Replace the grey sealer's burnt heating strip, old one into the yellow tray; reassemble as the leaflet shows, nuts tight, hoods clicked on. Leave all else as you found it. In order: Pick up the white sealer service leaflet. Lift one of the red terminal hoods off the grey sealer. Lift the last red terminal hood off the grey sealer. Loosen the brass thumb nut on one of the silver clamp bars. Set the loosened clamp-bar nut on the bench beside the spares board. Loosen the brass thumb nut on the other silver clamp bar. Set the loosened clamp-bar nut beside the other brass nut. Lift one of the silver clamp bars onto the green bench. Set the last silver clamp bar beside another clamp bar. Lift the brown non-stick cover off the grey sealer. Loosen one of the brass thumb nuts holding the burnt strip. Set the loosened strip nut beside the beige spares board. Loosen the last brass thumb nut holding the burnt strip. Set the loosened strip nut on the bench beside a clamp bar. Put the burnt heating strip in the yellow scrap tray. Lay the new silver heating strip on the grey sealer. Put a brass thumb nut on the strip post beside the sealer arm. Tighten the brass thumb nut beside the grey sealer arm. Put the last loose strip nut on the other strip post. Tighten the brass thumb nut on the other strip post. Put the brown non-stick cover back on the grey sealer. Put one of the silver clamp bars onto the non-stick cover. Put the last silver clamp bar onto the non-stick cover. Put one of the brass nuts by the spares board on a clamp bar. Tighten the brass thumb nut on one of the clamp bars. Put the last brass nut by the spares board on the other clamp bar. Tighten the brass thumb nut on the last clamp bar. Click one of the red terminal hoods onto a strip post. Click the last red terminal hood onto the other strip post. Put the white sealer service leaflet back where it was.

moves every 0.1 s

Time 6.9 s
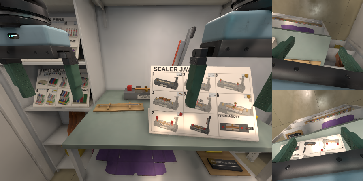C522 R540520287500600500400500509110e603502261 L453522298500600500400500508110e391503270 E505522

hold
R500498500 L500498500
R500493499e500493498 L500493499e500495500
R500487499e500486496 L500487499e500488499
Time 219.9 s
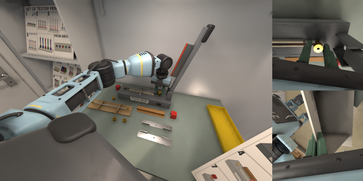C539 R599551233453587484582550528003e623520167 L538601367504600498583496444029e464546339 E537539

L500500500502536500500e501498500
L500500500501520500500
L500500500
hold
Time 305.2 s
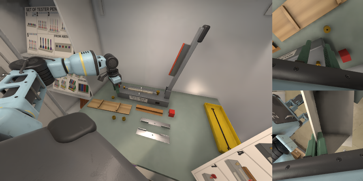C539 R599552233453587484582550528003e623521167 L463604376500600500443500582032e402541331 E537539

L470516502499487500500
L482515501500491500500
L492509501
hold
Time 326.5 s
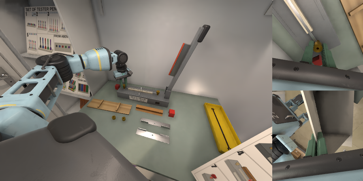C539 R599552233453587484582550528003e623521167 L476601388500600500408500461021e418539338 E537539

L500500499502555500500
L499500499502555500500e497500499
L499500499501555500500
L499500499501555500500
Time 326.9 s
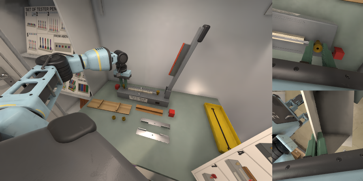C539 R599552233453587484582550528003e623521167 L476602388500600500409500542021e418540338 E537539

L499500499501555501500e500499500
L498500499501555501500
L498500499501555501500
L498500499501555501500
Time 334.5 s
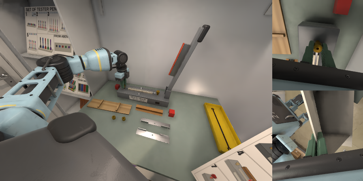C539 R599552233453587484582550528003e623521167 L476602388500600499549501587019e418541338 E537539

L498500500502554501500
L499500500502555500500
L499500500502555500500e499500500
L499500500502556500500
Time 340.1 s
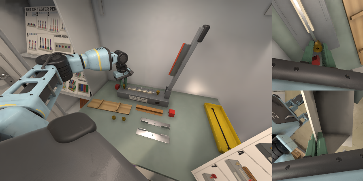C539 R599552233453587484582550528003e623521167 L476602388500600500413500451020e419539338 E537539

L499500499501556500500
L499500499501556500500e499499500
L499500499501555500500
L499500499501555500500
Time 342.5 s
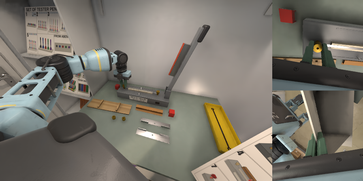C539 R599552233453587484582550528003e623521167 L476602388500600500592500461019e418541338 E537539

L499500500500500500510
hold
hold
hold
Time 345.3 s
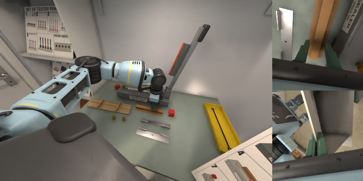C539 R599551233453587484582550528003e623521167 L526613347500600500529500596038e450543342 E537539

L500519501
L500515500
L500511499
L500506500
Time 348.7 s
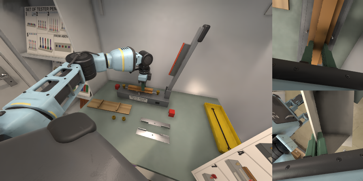C539 R599551233453587484582550528003e623521167 L512600378500600500529500596021e444539342 E537539

L499512500
L500511500
L500510500
L500506500
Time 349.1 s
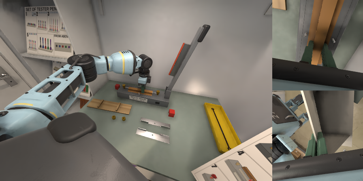C539 R599552233453587484582550528003e623521167 L512605378500600500529500596021e444541342 E537539

hold
hold
L500501500
L500500500500500500513
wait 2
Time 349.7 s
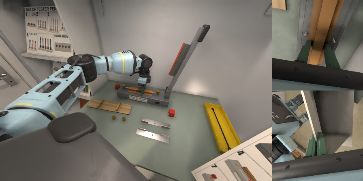C539 R599552233453587484582550528003e623521167 L512605378500600500529500596034e444541342 E537539

hold
L500498500
L500492500
L500485498
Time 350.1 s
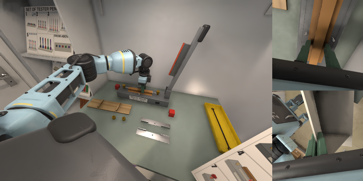C539 R599552233453587484582550528003e623521167 L512602378500600500529500596034e444541342 E537539

L503483488
L507487476
L512493464e496492499
L515498456e499492499
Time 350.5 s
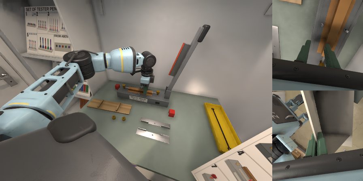C539 R599552233453587484582550528003e623521167 L516598366500600500529500596034e443538342 E537539

L516503451
L516506451499500500486
L516508451
L516508451
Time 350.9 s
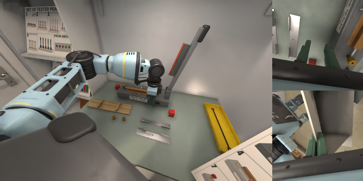C539 R599552233453587484582550528003e623521167 L523600345500600500529500596034e445538342 E537539

L515510451
L515511452e521499498
L516511451e525499497
L516510452
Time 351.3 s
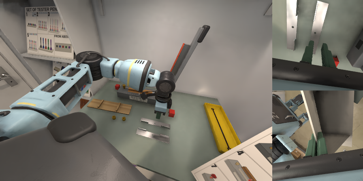C539 R599552233453587484582550528003e623521167 L530605324500600500529500596020e454538341 E537539

L514510454
L513507459
L510506467
L507504478
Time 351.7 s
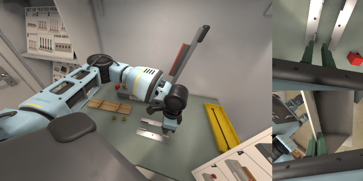C539 R599552233453587484582550528003e623521167 L535608308500600500529500596020e464540339 E537539

L504501489
hold
hold
hold
L499509501
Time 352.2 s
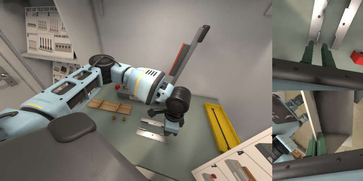C539 R599552233453587484582550528003e623521167 L535608306501600500529500596020e466541338 E537539

L498517501
L498520501e501508500
L499519501
L500516501
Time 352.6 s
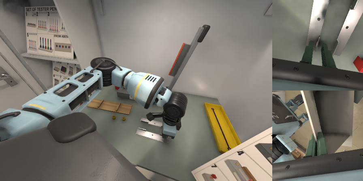C539 R599552233453587484582550528003e623521167 L535616306500600500529500596020e466544338 E537539

L500512500
L500507500
hold
L500500500
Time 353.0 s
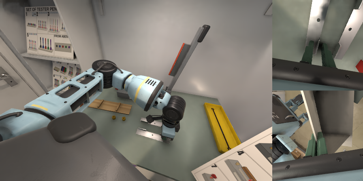C539 R599552233453587484582550528003e623521167 L535619306500600500529500596020e467546338 E537539

L500500500500500501480
hold
hold
hold
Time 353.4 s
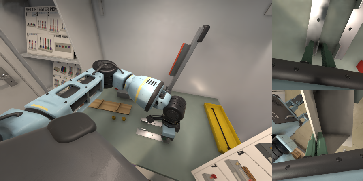C539 R599552233453587484582550528003e623521167 L535619306500600500529500596020e467546338 E537539

hold
hold
hold
hold
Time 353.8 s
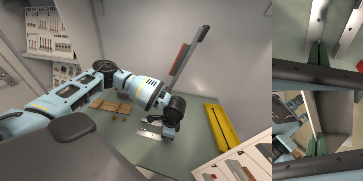C539 R599552233453587484582550528003e623521167 L535619306500600500529500596002e467546338 E537539

hold
hold
L499489502
L497479507
L492472519
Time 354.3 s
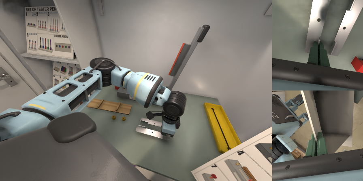C539 R599552233453587484582550528003e623521167 L534614309500600500529500596002e465544339 E537539

L488471532
L487473542e473484505
L487477547500500500500e473488504
L488480549e476492503
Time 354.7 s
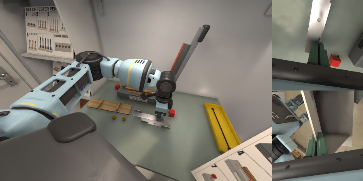C539 R599552233453587484582550528003e623521167 L528602327500600500529500596002e454538341 E537539

L489482550e482492501
L490484551
L491484552
L491488553
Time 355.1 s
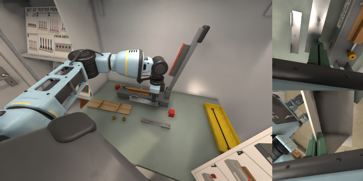C539 R599552233453587484582550528003e623521167 L524596350500600499529501596002e448536341 E537539

L494487553501500500500
L496489553
L497491552
L499494550e519498497
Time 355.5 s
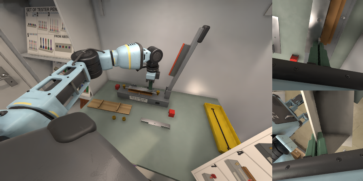C539 R599552233453587484582550528003e623521167 L522592373500600499529501596002e451536341 E537539

L501497545e524499496
L502501535e524502496
L503504522
L502503511
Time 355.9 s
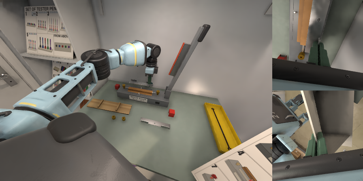C539 R599551233453587484582550528003e623520167 L522592386500600499529501596002e460536339 E537539

L501501503
hold
hold
L500510500
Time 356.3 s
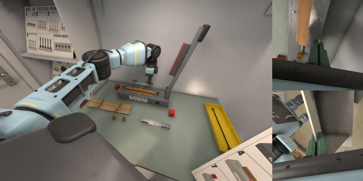C539 R599551233453587484582550528003e623521167 L523592386500600500529500596002e461537339 E537539

L501519500
L501519500
L501513500
L500512499
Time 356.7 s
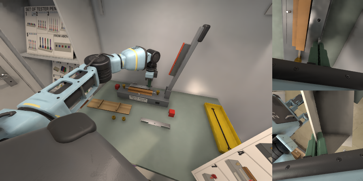C539 R599551233453587484582550528003e623521167 L523600386500600500529501596002e462541340 E537539

L500512499
L499511500
L499509500
L500505500
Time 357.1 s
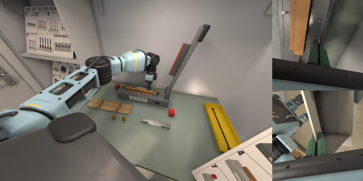C539 R599551233453587484582550528003e623521167 L523604386500600500529500596002e462543340 E537539

hold
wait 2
L500501500
L500501500500500500513
hold
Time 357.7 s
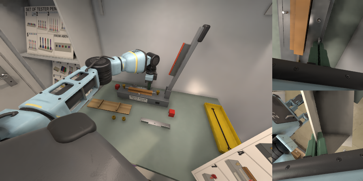C539 R599551233453587484582550528003e623521167 L523604386500600500529500596004e462543340 E537539

L500500500
hold
L500498500
L500492500
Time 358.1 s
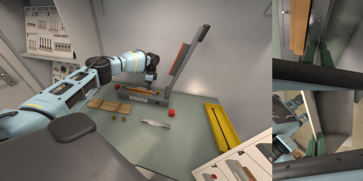C539 R599551233453587484582550528003e623521167 L523604386500600500529500596015e462543340 E537539

L500485498
L500484491
L501487481e488488502
L503491469
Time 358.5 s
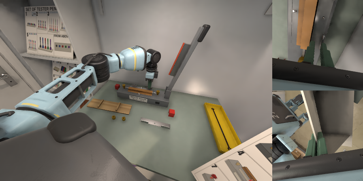C539 R599551233453587484582550528003e623521167 L523598382500600500529500596015e458539340 E537539

L505495458
L506500452
L508503451499500500505
L509506451
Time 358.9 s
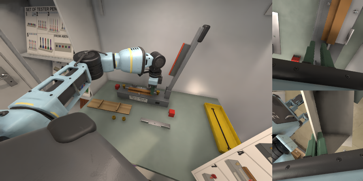C539 R599552233453587484582550528003e623521167 L526597363500600500529500596019e452538341 E537539

L510508451e501499500
L510510451e505497499
L511511451
L513511452
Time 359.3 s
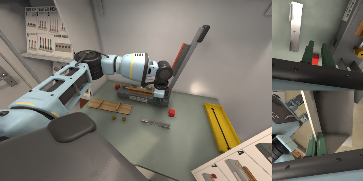C539 R599552233453587484582550528003e623521167 L530602341500600500529500596020e454537341 E537539

L514513454
L514512458
L514511463
L513508472
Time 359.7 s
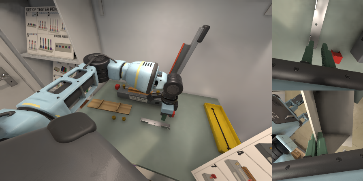C539 R599552233453587484582550528003e623521167 L536607323500600500529500596020e462540340 E537539

L510505480e516500496
L505502490
L502501497
L500500500
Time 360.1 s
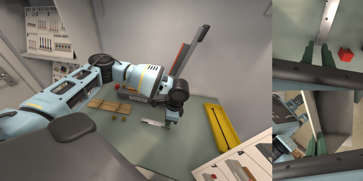C539 R599552233453587484582550528003e623521167 L539608318500600500529500596020e466540338 E537539

hold
L499501500
L499508501
L498516501
